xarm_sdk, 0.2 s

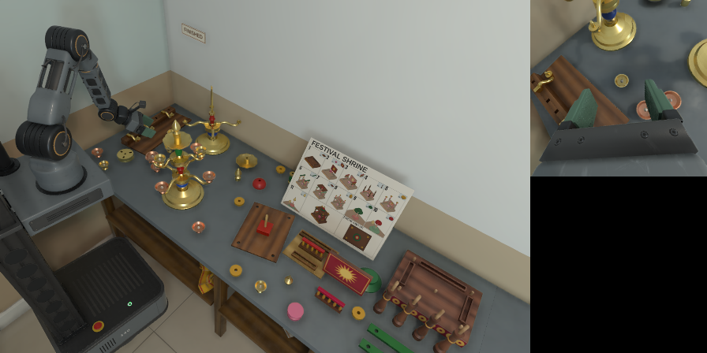R 477 139 911, 71 -34 -62, -43 -90 0, 75. Base. Camera -99 -1030 1879, 55 46 -70, 71 -70 9
arm.set_servo_cartesian([477.3, 139.0, 911.5, -179.9, -52.0, -25.6])
arm.set_gripper_position(676)
base.move(0.0, 0.0, 0.0)

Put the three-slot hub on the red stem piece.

arm.set_servo_cartesian([435.0, 157.3, 884.7, -179.7, -49.9, -27.3])
arm.set_gripper_position(757)
